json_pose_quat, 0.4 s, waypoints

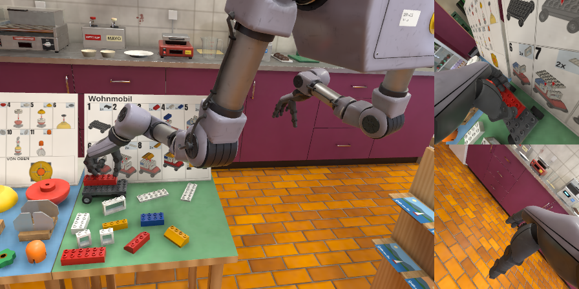R 490 -317 148, 0 0 -100, 100 0 0, 96, tips 15 -12 123, 26 105 124, 5 106 125, -16 106 122, -40 102 103. L 497 409 72, 1 -1 -100, -64 -77 0, 46, tips 15 -16 124, 23 -77 125, 5 -77 125, -11 -40 66, -27 -38 59. Base. Camera -393 584 597, 76 -49 -43, -52 -85 7
{"right": {"position": [0.490, -0.317, 0.148], "rotation": [0.000, 0.707, 0.707, 0.000], "gripper": 0.096, "thumb": [0.015, -0.012, 0.123], "index": [0.026, 0.105, 0.124], "middle": [0.005, 0.106, 0.125], "ring": [-0.016, 0.106, 0.122], "little": [-0.040, 0.102, 0.103]}, "left": {"position": [0.497, 0.409, 0.072], "rotation": [0.001, 0.940, -0.340, 0.005], "gripper": 0.046, "thumb": [0.015, -0.016, 0.124], "index": [0.023, -0.077, 0.125], "middle": [0.005, -0.077, 0.125], "ring": [-0.011, -0.040, 0.066], "little": [-0.027, -0.038, 0.059]}, "base": [0.000, 0.000, 0.000]}

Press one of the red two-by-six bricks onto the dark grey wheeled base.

{"right": {"position": [0.491, -0.317, 0.148]}, "left": {"position": [0.496, 0.402, 0.071], "rotation": [0.003, 0.978, -0.207, 0.004], "index": [0.023, -0.078, 0.125]}}
